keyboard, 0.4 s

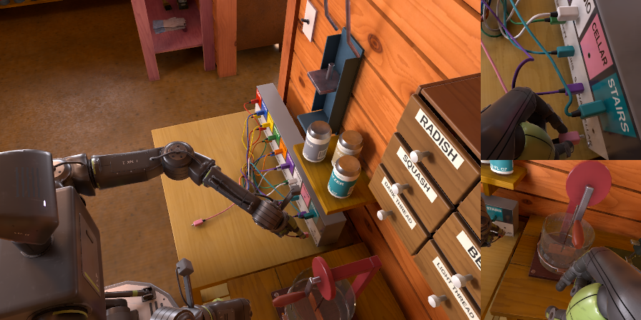R -10 871 275, -2 93 37, 100 0 5, 12, tips 15 28 125, 15 65 125, 6 44 74, -10 41 66, -22 39 59. L 198 1072 563, 70 67 -24, 28 -57 -77, 2, tips 15 -35 124, 16 -59 125, 7 -45 62, -10 -43 56, -22 -42 51. Base. Camera 1125, 1 78 62, 100 -1 0

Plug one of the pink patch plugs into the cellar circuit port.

L> d1 w1 q1 x2
